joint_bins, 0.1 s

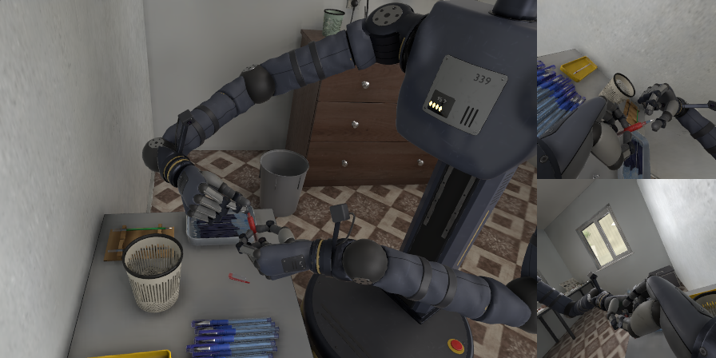R joints 53 38 -65 60 -26 80 141, 510 -128 810, -66 69 -29, 62 72 31, 9, tips 15 30 124, 15 64 126, 6 44 71, -10 41 63, -22 40 58. L joints 16 13 -39 99 46 -33 67, 499 -108 758, -6 -98 -20, -98 2 21, 0, tips 18 -35 106, 19 -55 108, 6 -44 64, -10 -42 58, -21 -41 52. Torso joints 562. Camera 827 316 1263, -52 -63 -58, -81 58 10

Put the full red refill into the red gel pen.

131 126 128 121 128 133 128 22 128 128 128 128 128 128 128 128 129 128 128 129 128 128 128 128 128 128 128 128 128 128 1 128 128 128 128 128 128 128 128 128 128 128 128 128 128 128 128
